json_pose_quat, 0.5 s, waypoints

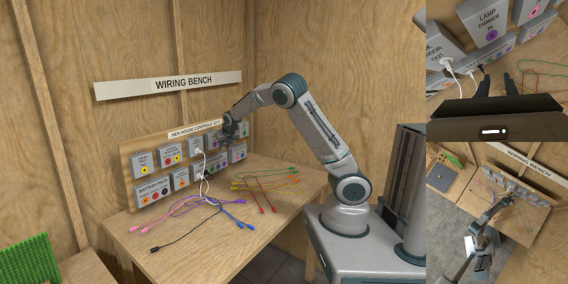R 508 -432 239, 23 -52 -82, -92 -40 -1, 31. Base. Camera 445 765 658, 9 -95 -31, -100 -8 -5
{"arm": {"position": [0.508, -0.432, 0.239], "rotation": [0.158, 0.798, -0.524, 0.250], "gripper": 0.031}, "base": [0.000, 0.000, 0.000]}

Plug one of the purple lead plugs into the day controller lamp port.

{"arm": {"position": [0.485, -0.380, 0.224], "rotation": [0.222, 0.624, -0.723, 0.195]}, "base": [0.000, 0.000, -0.001]}
